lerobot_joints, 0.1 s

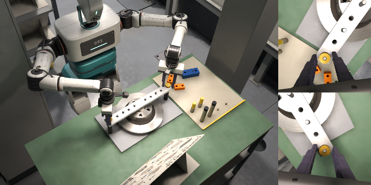R joints 113 31 -107 90 -71 86 2, 491 -145 146, 0 0 -100, 81 -59 0, 42. L joints 99 48 -86 97 -83 99 4, 475 245 146, 0 0 -100, -72 -70 0, 42. Torso joints 374. Base. Camera 1218 -507 1414, -49 37 -79, 56 83 3
{"right_j1.pos": 112.9, "right_j2.pos": 30.6, "right_j3.pos": -106.6, "right_j4.pos": 90.1, "right_j5.pos": -70.6, "right_j6.pos": 85.8, "right_j7.pos": 2.0, "right_grip.pos": 33, "left_j1.pos": 98.7, "left_j2.pos": 48.1, "left_j3.pos": -86.2, "left_j4.pos": 97.4, "left_j5.pos": -83.0, "left_j6.pos": 99.3, "left_j7.pos": 4.3, "left_grip.pos": 32, "t1.pos": 373.5, "forward.pos": 0.0, "left.pos": 0.0, "turn_left.pos": 0.0}

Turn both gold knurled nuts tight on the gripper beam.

{"right_j1.pos": 111.4, "right_j2.pos": 31.0, "right_j3.pos": -104.3, "right_j4.pos": 90.2, "right_j5.pos": -72.0, "right_j6.pos": 87.2, "right_j7.pos": -23.0, "right_grip.pos": 33, "left_j1.pos": 99.1, "left_j2.pos": 48.1, "left_j3.pos": -86.6, "left_j4.pos": 97.3, "left_j5.pos": -82.7, "left_j6.pos": 99.3, "left_j7.pos": 29.8, "left_grip.pos": 32, "t1.pos": 372.6, "forward.pos": 0.1, "left.pos": 0.0, "turn_left.pos": 0.0}
